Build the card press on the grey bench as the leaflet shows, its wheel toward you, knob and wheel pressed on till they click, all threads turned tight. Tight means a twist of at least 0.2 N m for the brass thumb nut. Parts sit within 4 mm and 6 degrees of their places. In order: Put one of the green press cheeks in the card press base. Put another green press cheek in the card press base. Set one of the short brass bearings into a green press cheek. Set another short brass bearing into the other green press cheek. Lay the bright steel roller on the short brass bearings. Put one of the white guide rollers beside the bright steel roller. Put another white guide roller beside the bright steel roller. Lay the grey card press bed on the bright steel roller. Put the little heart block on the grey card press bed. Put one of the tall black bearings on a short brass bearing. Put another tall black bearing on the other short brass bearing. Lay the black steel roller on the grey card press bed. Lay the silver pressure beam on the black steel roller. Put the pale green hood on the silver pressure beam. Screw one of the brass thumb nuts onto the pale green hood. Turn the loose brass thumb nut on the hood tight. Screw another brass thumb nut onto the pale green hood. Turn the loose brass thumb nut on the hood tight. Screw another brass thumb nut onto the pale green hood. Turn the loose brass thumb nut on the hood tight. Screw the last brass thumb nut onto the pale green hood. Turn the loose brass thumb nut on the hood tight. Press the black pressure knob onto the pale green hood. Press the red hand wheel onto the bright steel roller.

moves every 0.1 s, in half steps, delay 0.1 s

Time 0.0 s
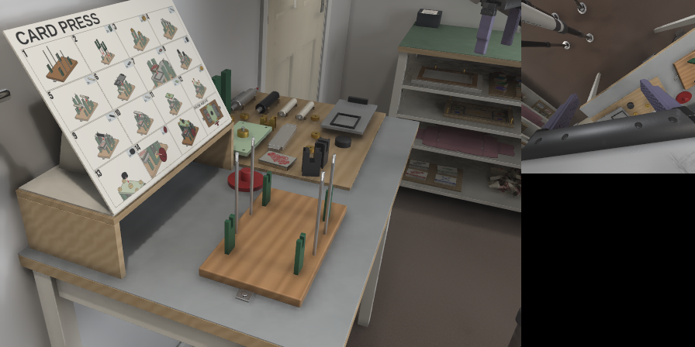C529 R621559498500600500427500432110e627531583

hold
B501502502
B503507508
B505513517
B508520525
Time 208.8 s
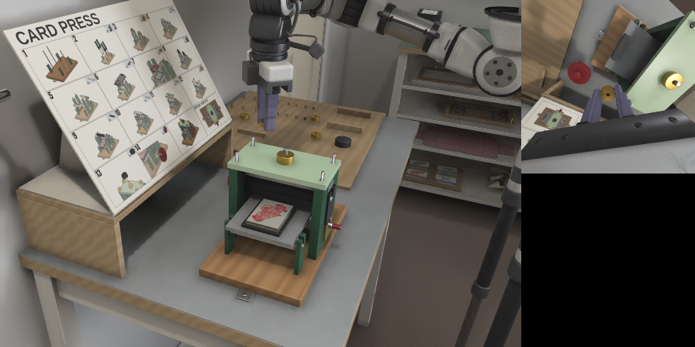C529 R505588457500600500540500408024e549545535

R461456415500474500500
R461458415499474502500
R463466417499476502500
R471496437500482500500
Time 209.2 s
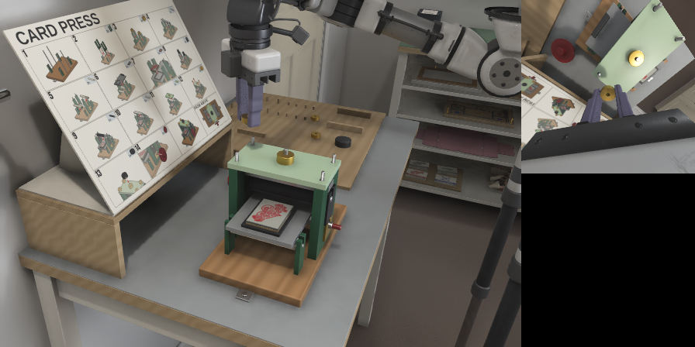C529 R497579439501600500556500417024e543541515

R481528462500488500500
R489546483
R498546495499498502500
R501530498
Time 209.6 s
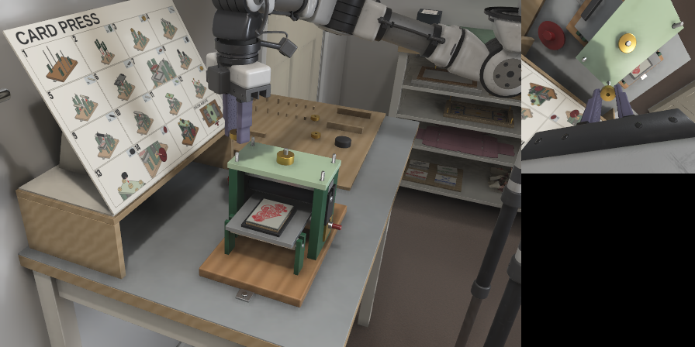C529 R494587434501600500561500421024e541545510

hold
hold
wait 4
R500506500498500499500
R498512499
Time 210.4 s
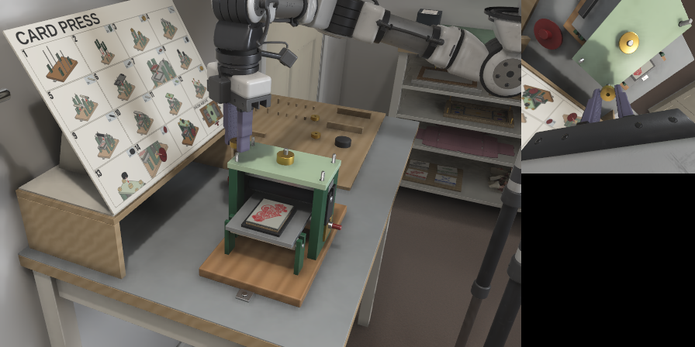C529 R495588434500600500561500421024e541546510

R498516499
R500514500
R500510500
hold
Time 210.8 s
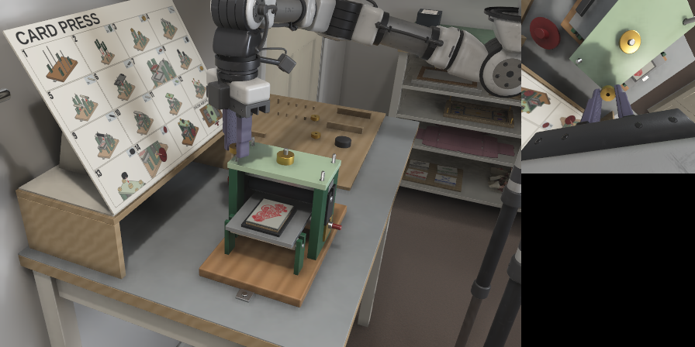C529 R494591433501600499561499421024e541547511

hold
hold
R499508502
R499514502
R499512502
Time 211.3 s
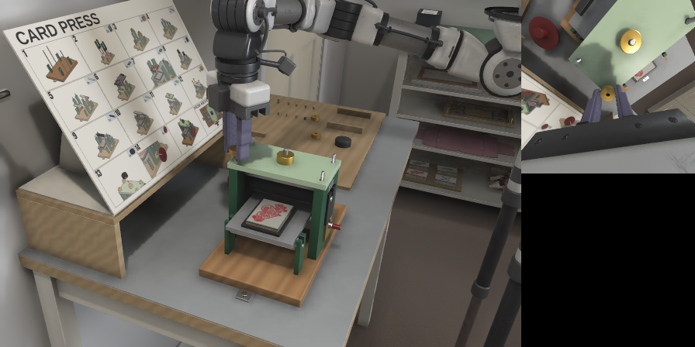C529 R494592433501600499561499421024e541548511

hold
R499502502
hold
R499502502500508500500
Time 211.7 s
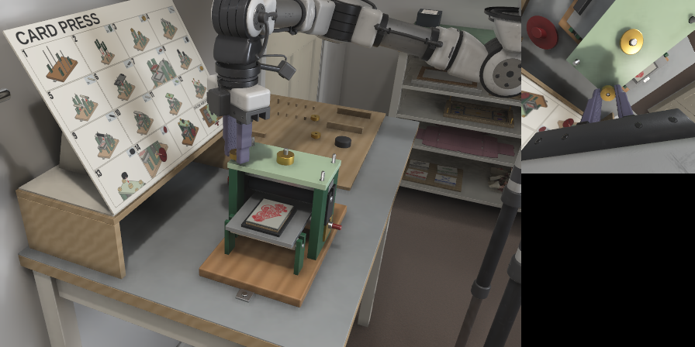C529 R494593433500600499561499421024e541548511

R499502502500546500500
R499502502501586498500
R499502502501608498500
R499502502501612498500
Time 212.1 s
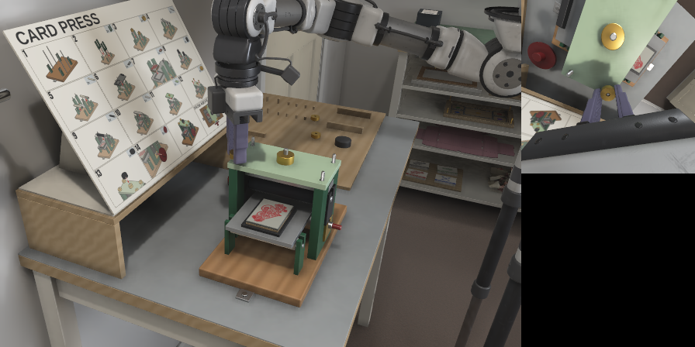C529 R494593433501600499515499401024e541547511

R499502502500614500500
R499502502500614500500
R500502500501612498500
R500502500501612498500
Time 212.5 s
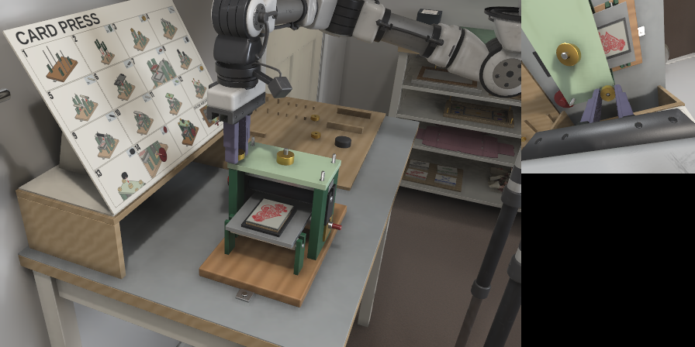C529 R494593433501600499438500421024e542544511

R498502499503612499500
R498502499502612501500
R498502499500612500500
R498502499500612500500
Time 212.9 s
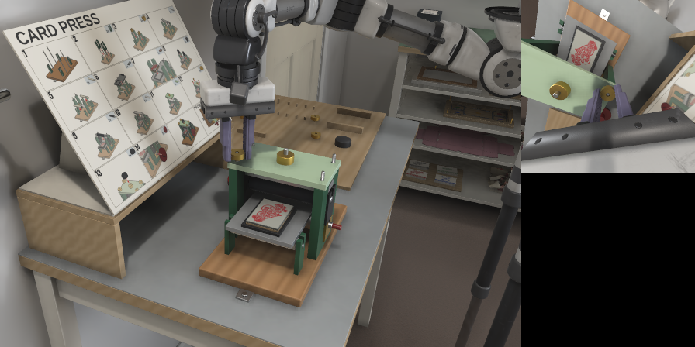C529 R495593434501600500400501490024e542541511

R498502499500612500500
R498502499500612500500
R498502499500612500500
R498502499500610500500
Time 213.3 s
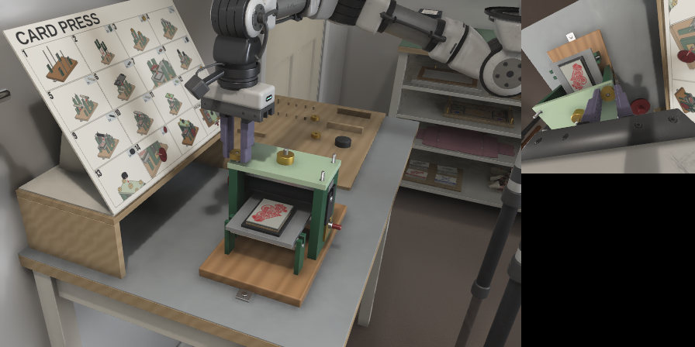C529 R495593433501600500424501565023e544538510

R498502499500610500500
R498502499500612500500e503492499
R498502499500612500500e498502499
R498502499501612498500
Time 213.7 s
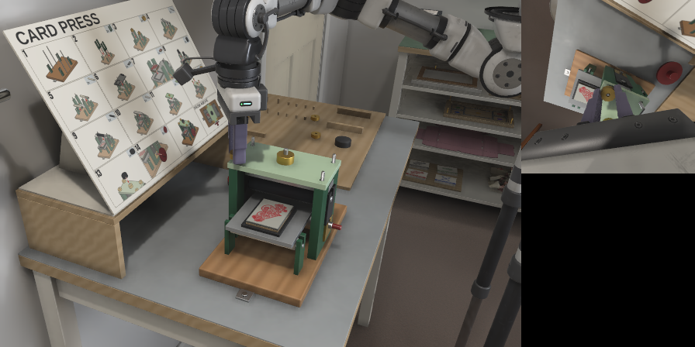C529 R495593433500600499494501600023e544536510

R498502499501612498500e499502497
R498502499500612500500e496508499
R498502499500612500500
R498502499501612498500e501494496
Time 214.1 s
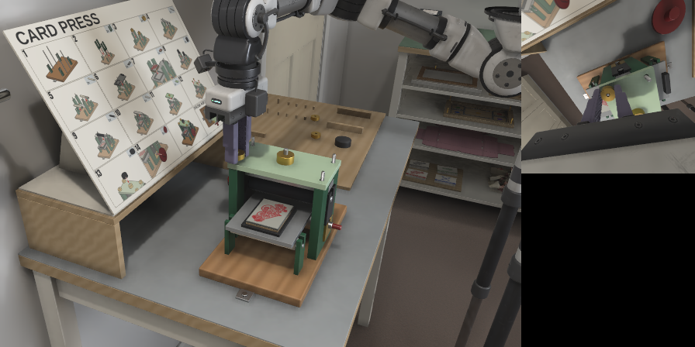C529 R495593433501600499568500573023e544536510

R498502499501612498500e498504499
R498500499501612498500
R498500499501612498500
R498502499500604500512
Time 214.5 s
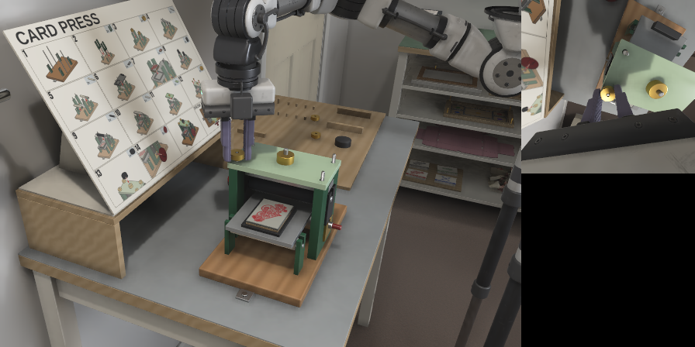C529 R495593433501600499600499501023e545534510

R498502499500568500500
R498502499501528498500
hold
R500498500500500500500
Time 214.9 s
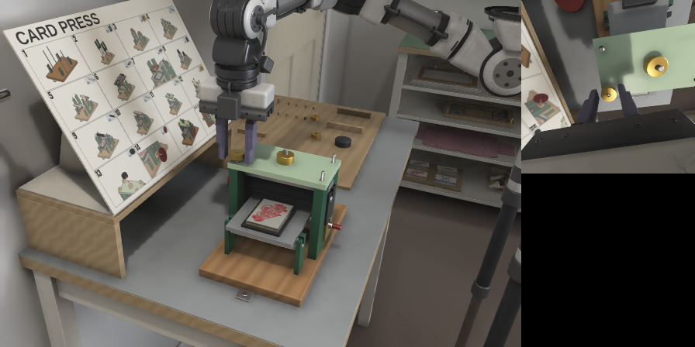C529 R494594433501600500596499471035e545533509

hold
hold
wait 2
R500500500500454500500
R500500500500408500500e494524506
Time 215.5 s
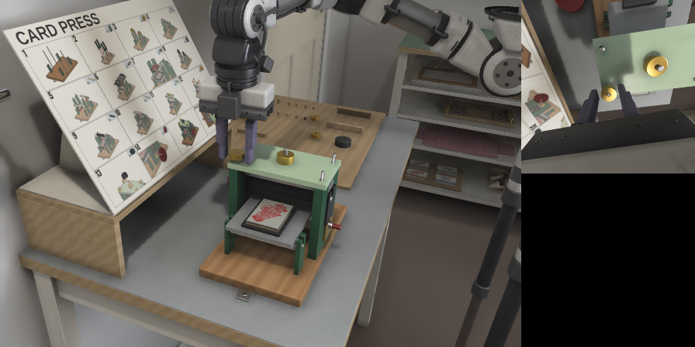C529 R494593433501600499596499473035e545533509

R500500500499386502500
R500500500499384502500
R500500500500384500500
R500500500500384500500
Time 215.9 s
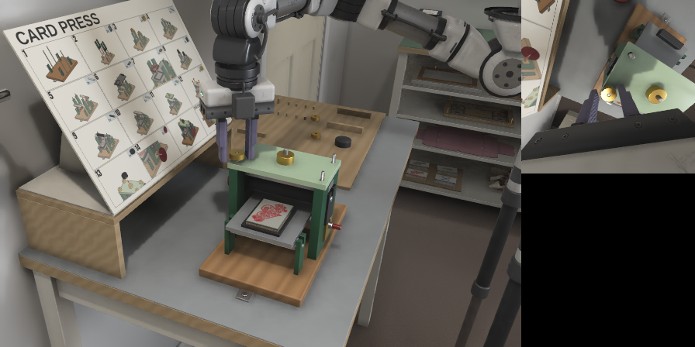C529 R494593433501600499586500552035e543538511

R500500500499384502500
R502500501499384502500
R500500500500384500500
R500500500500384500500
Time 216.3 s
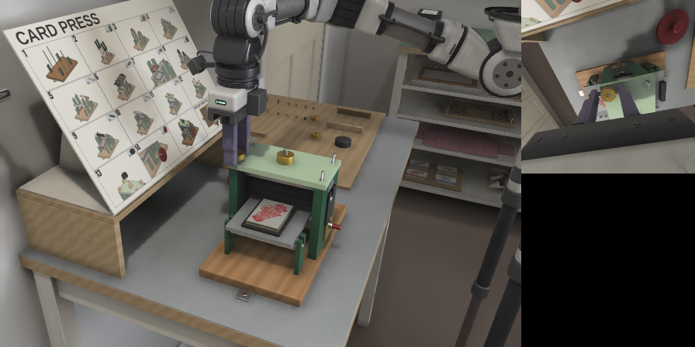C529 R494593434501600499519501598035e542541511

R500502500500384500500
R500500500499386502500
R501500498499386502500
R500500500500384500500
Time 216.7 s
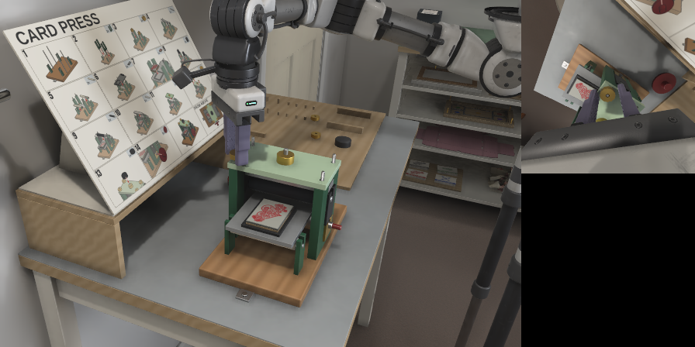C529 R494593433501600499440501580035e542544511

R500500500500384500500
R500500500500384500500
R500500500499384502500
R500500500499384502500
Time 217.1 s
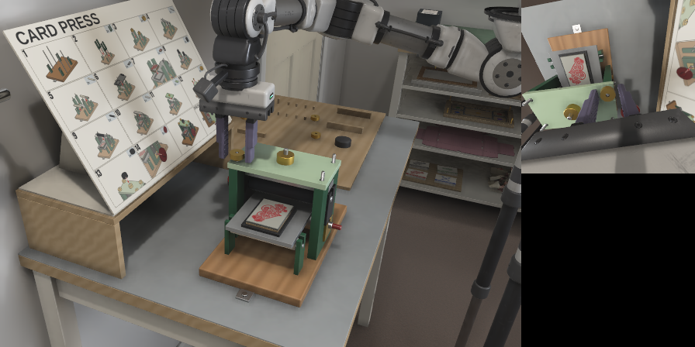C529 R494593433501600500400501509035e541547511

R500500500500384500500
R500498500500384500500
R500498500500384500500
R500500500500384500500
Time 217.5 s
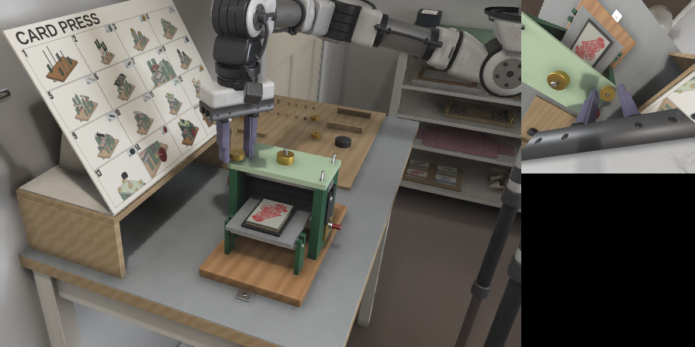C529 R494593433500600499427500432035e541549511

R500500500500386500500
R500500500500386500500
R500500500500384500500
R500500500500384500500
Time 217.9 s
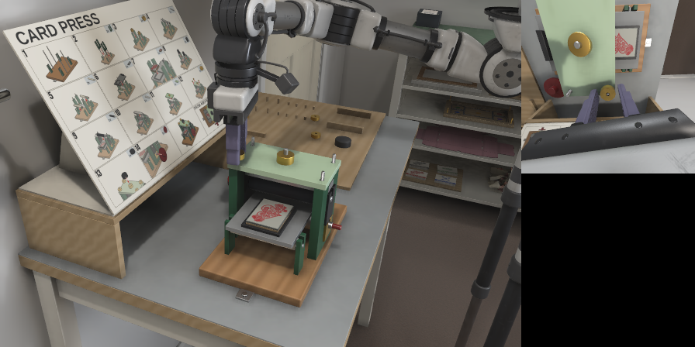C529 R494593433501600500501500400035e540551511

R500500500499384502500
R500500500499392502500
R500500500500430500500
hold
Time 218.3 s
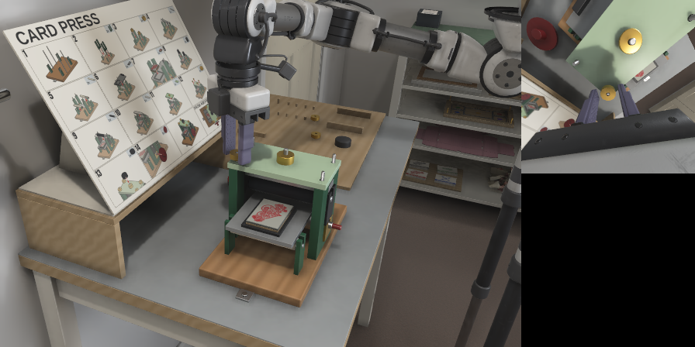C529 R494593433500600499572499430035e540552511

R500500500500496500500
R500500500500500500477
hold
hold
hold
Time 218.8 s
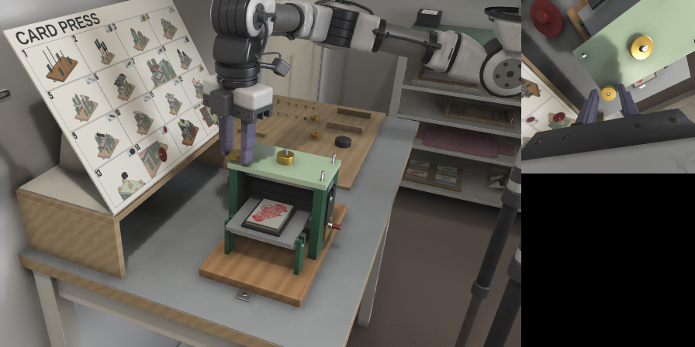C529 R494593433501600500575499434035e540552511

hold
hold
R499500502500508500500
R499500502500546500500
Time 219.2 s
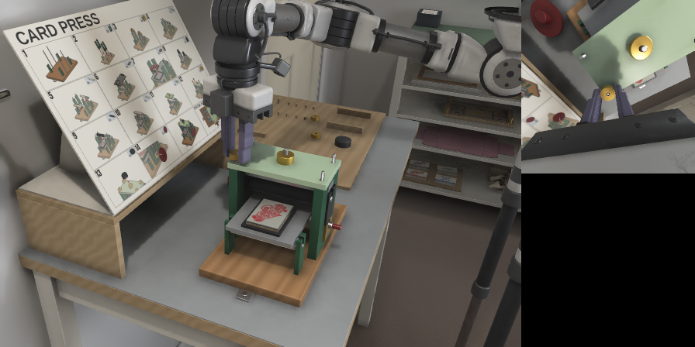C529 R494593433501600499575499434025e540552511

R499500502500588500500e498502499
R500500500500612500500
R500500500500616500500
R500500500501616498500
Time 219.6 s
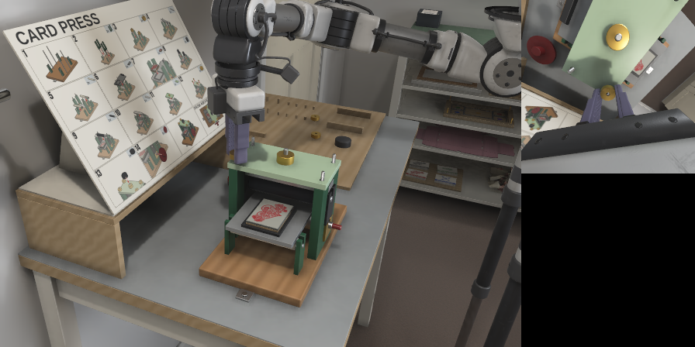C529 R494593433500600499521499402025e540551511

R500500500501616498500
R500500500500616500500
R500500500500616500500
R500500500500616500500
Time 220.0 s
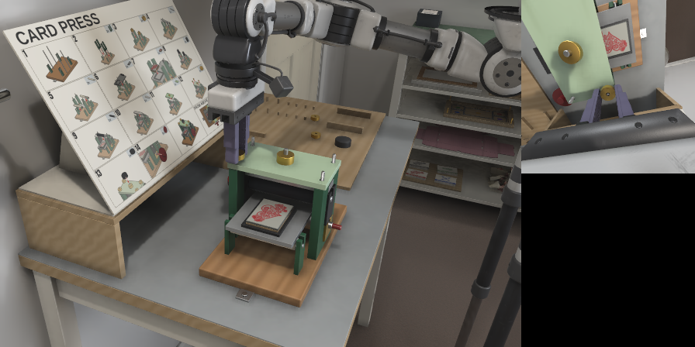C529 R494593433501600499442500419025e540549511

R500500500500616500500
R498500499501616498500
R498500499501616498500
R498500499500616500500
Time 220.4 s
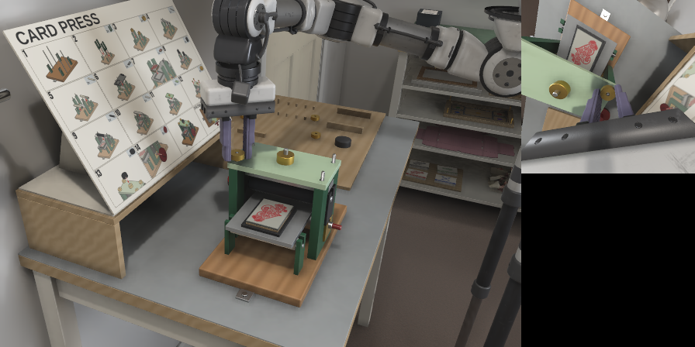C529 R495593434501600500401501489025e541547511

R498500499500616500500
R498500499500616500500
R498500499500616500500
R498500499501616498500e501492496
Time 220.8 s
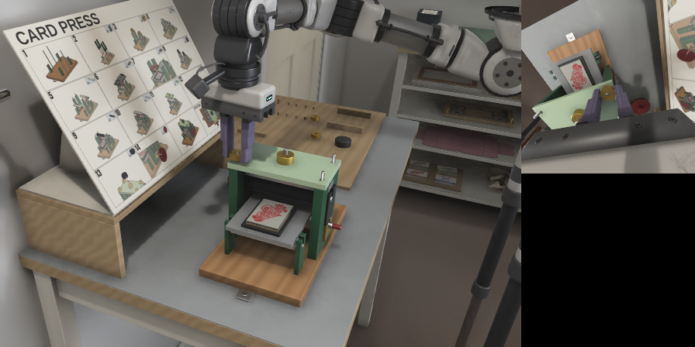C529 R495593434500600499425501566025e542544511

R498500499501616498500
R496500499500616500500
R496500499500616500500
R496500499500616500500
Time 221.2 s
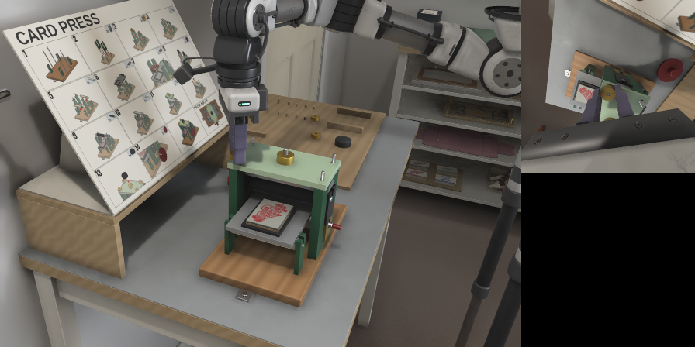C529 R495593433501600500499500600025e542542511

R496500499500616500500
R497500501502616501500
R497500501502616501500
R497500501500616500500
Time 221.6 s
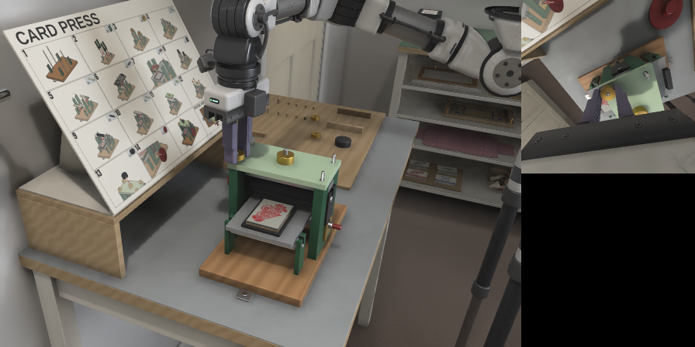C529 R495593433501600499574500568025e543538511

R497500501500616500500
R497500501501616498500
R497500501501608498510e504486493
R497500501503570499500
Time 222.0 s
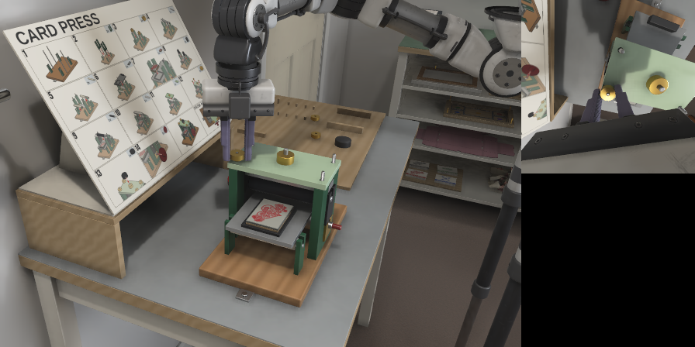C529 R495593433501600499600499491025e545534510

R499500502502530501500
hold
hold
hold
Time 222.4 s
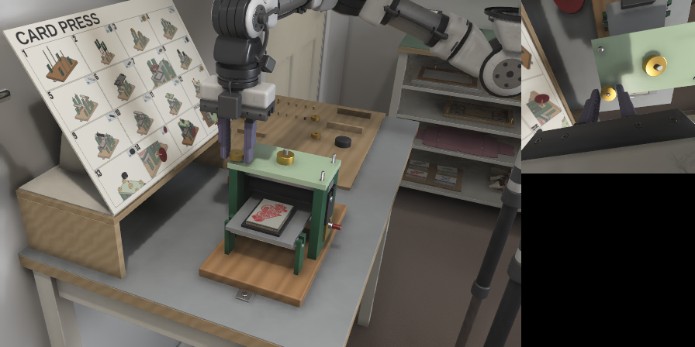C529 R494593434500600500595500469035e545533510

hold
hold
R500500500500454500500
R500500500500408500500
R498500499500386500500
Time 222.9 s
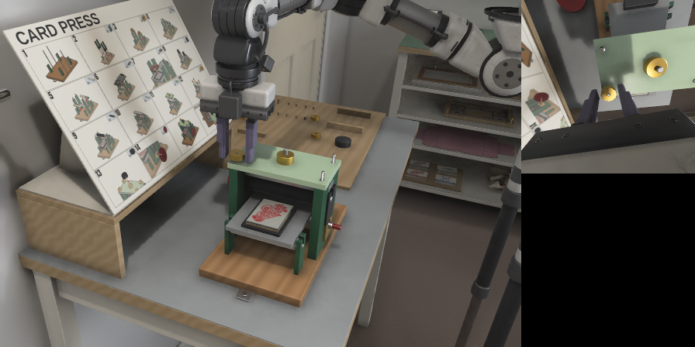C529 R494593433500600500600500490035e544535510

R500500500500384500500
R500500500500384500500
R500500500500384500500
R501500498500384500500
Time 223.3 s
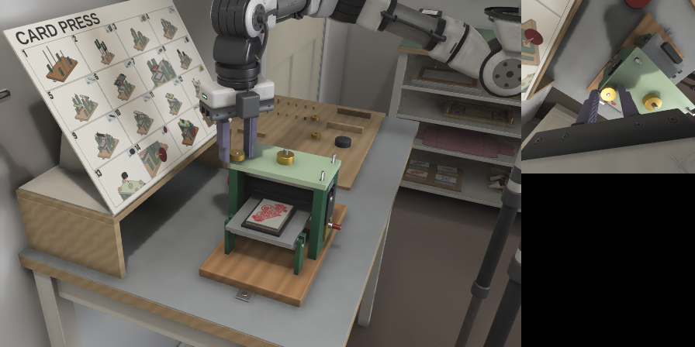C529 R494593434501600500574500567035e543539511

R501500498500384500500
R500500500499384502500
R499500502499384502500
R499502502500384500500
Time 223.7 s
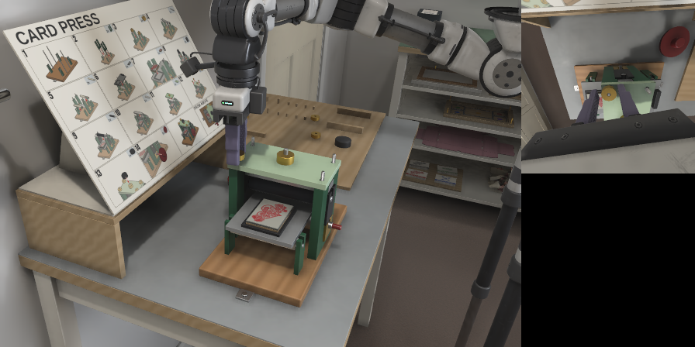C529 R494593433500600500499500600035e542542511

R500500500500384500500
R501500498500384500500
R500500500500384500500
R500500500500384500500
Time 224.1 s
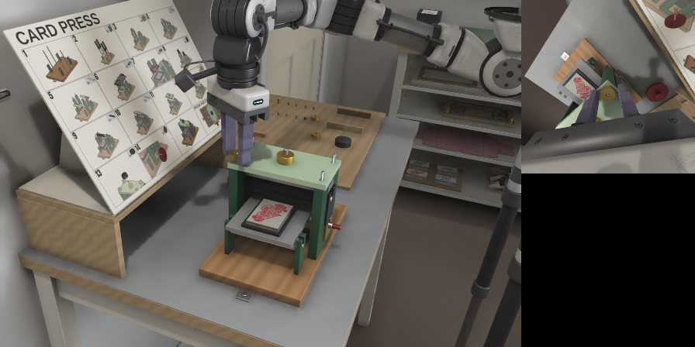C529 R494593433501600500425501566035e541545511

R500500500500386500500
R500500500499386502500
R500500500498384499500
R500500500500384500500
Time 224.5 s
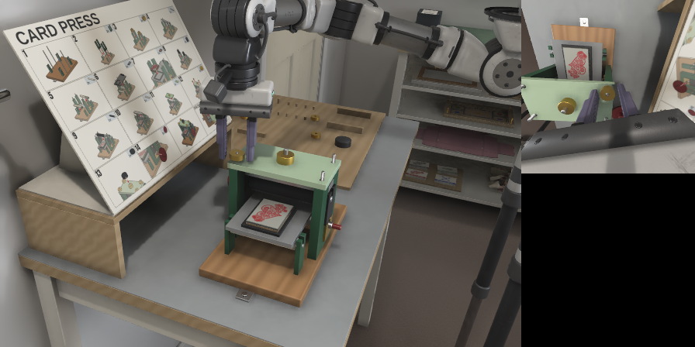C529 R494593433500600500401500489035e541548511

R500500500500384500500
R500500500500384500500
R500500500500384500500
R500500500500384500500
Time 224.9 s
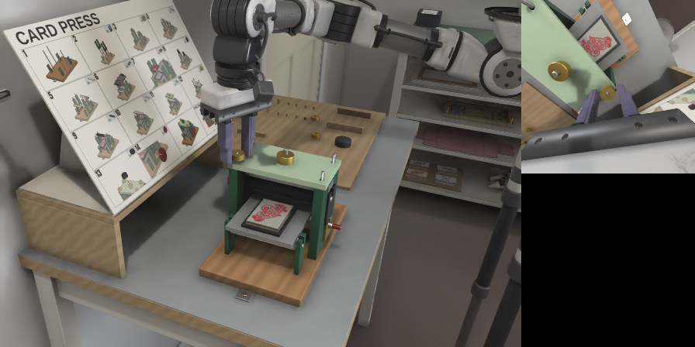C529 R494593433501600500442500419035e540549511

R500500500499384502500
R500500500499384502500
R500500500500384500500
R500502500500386500500
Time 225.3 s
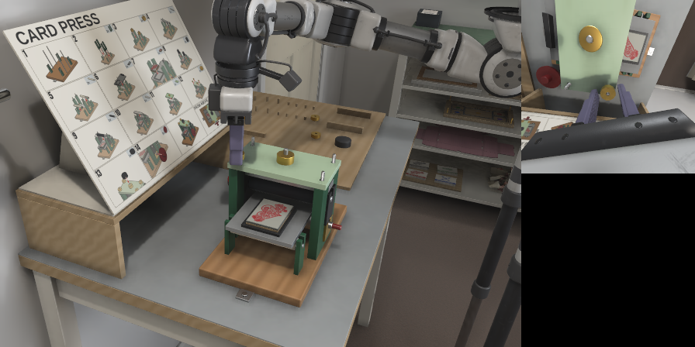C529 R494593433500600500522500402035e540551511

R500502500500392500500
R500500500500430500500
hold
hold
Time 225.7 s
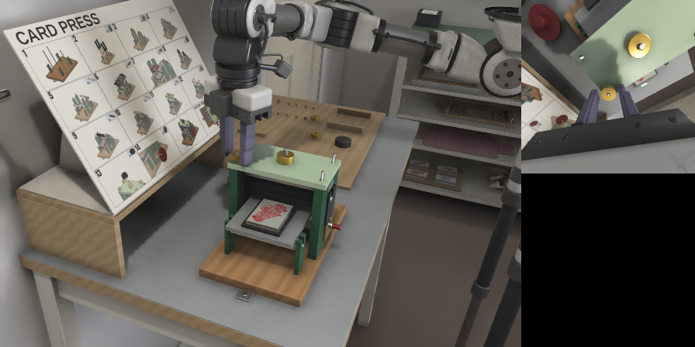C529 R494593433501600499574499433035e540552511

R500500500500500500477
hold
hold
hold
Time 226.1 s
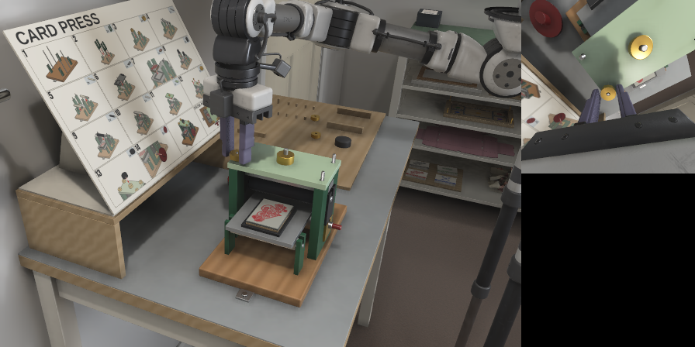C529 R494593433501600499574499433025e540552511

hold
hold
R499500502500508500500
R499500502500546500500e498506499
R499500502500588500500
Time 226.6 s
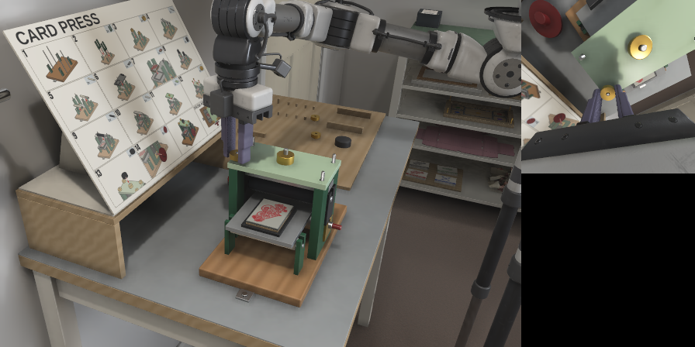C529 R494593433501600499571499429024e540552511

R500500500500610500500
R500500500501616498500
R500500500501616498500
R500500500501616498500
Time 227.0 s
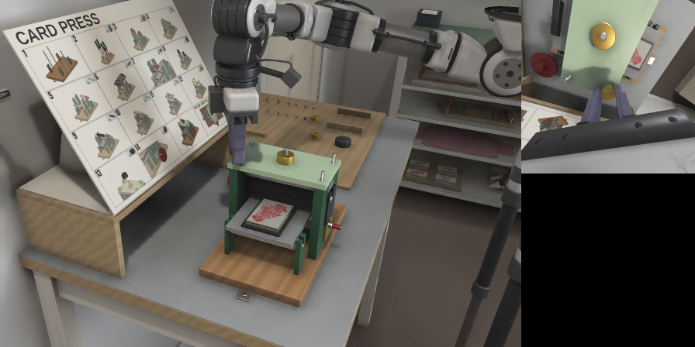C529 R494593433501600499500499400024e540551511

R500500500500616500500
R500500500500616500500
R500500500500614500500
R500500500501614498500
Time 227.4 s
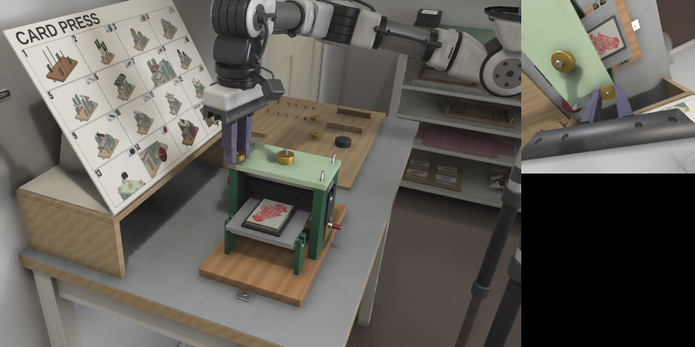C529 R494593434500600499426500433024e541549511

R498500499501616498500
R499500497501616498500
R498500499500616500500
R498500499500616500500e502494501
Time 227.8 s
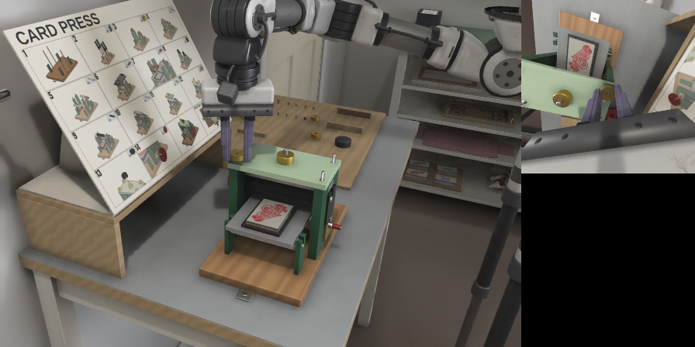C529 R495593433501600499400501510023e541547511

R498500499502616501500
R498500499502614501500
R498500499500614500500
R498500499500616500500
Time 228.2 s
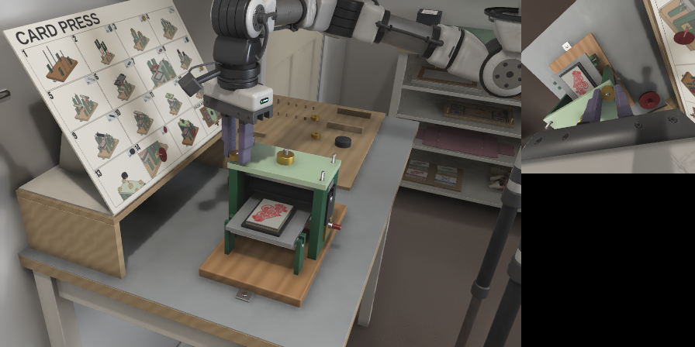C529 R495593433501600500440501580023e542545511

R498500499500616500500
R498500499500616500500
R498500499500616500500
R498500499500616500500
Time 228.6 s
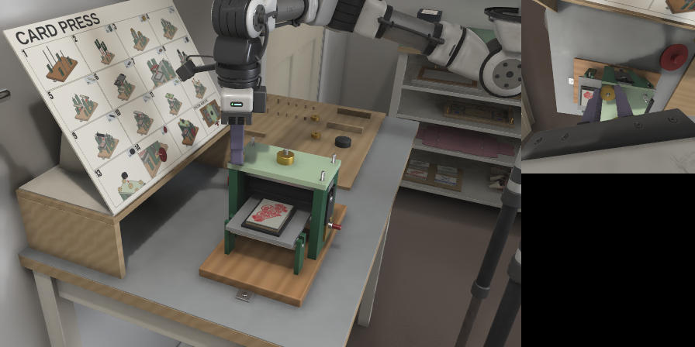C529 R495593433501600499520501598023e543541511

R498500499501616498500
R498500499501614498500
R498500499501614498500e503488497
R498500499500616500500
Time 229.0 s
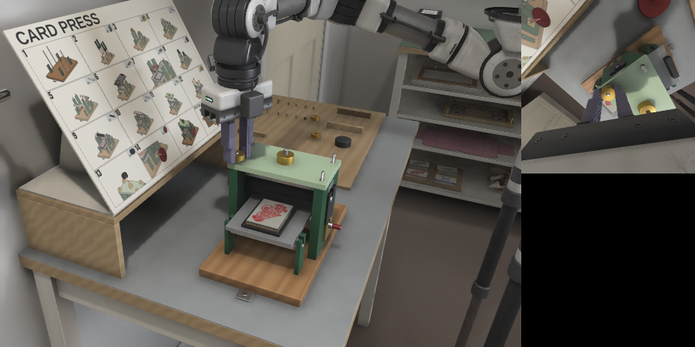C529 R495594433501600499586500552023e544538511

R498500499501616498500
R498500499501608498512
R498500499500570500500
R498500499500530500500
